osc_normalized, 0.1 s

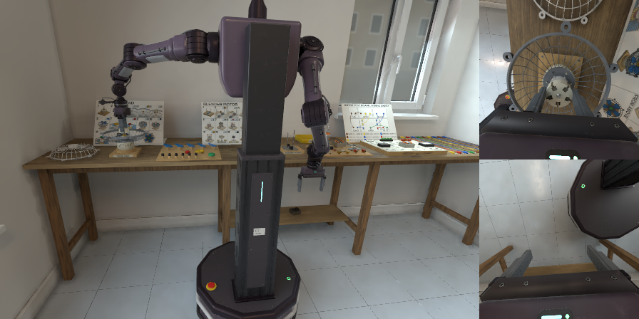R 118 -336 642, 0 0 -100, 0 100 0, 110. L 444 641 893, 0 0 -100, 100 2 0, 51. Base. Camera -989 223 1184, 94 -15 -31, -15 -99 3

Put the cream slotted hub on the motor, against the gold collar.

[0.000, 0.000, 0.000, 0.000, 0.000, 0.000, -1.00, -0.001, 0.000, -0.015, 0.000, 0.000, 0.000, 0.26, 0.000, 0.000, 0.000]
